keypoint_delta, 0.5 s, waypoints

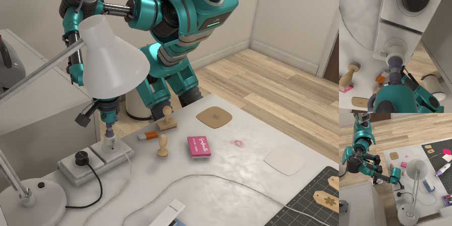R -137 589 717, 0 100 1, -96 0 29, 0. Camera 663, 2 58 81, 100 -4 0

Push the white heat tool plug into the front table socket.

R501508501498500498498500498
